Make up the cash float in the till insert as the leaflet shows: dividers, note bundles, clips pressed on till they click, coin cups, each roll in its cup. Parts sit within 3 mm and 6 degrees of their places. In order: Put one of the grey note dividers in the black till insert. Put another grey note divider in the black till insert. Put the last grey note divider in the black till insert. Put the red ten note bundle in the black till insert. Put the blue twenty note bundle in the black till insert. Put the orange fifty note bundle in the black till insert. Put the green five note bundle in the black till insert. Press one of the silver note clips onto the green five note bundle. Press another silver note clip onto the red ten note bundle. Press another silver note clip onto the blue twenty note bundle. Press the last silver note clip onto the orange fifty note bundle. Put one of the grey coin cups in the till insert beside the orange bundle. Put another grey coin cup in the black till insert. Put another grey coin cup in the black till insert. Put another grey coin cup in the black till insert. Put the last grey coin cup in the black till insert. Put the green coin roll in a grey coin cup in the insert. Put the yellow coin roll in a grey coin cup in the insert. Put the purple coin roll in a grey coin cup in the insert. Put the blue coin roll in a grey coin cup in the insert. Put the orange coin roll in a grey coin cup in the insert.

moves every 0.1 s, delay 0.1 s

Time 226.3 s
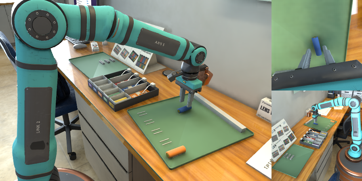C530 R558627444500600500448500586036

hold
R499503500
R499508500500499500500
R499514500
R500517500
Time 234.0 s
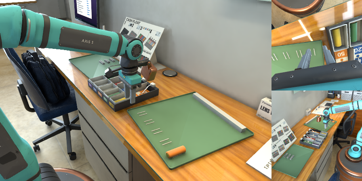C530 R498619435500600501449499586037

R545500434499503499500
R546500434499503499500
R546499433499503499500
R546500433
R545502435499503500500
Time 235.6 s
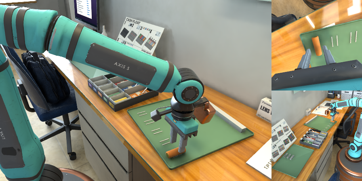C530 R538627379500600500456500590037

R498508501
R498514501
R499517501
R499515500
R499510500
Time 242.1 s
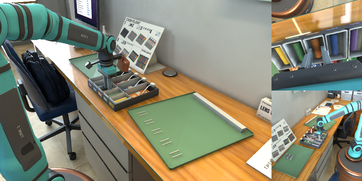C530 R467627480500600500442500581026

R511449506
R512448508
R509448505
R504449502
R501453499
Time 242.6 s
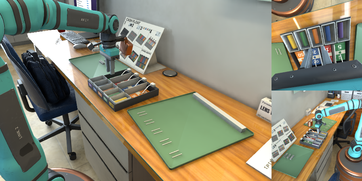C530 R471604482500600500442500581026

R500462499500500500540
R499474499500500500540
R499485499500500500540
R499493499500500500540
R500497499500500500538
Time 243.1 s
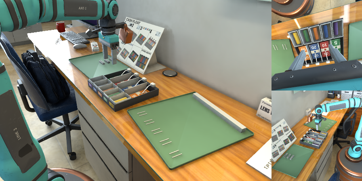C530 R471591482500600500442500581082

hold
hold
hold
hold
hold
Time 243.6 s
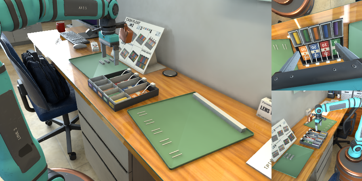C530 R471591482500600500442500581110

hold
hold
hold
hold
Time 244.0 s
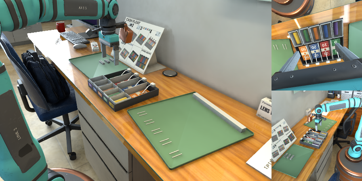C530 R471591482500600500442500581110

hold
hold
hold
hold
hold
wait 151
done
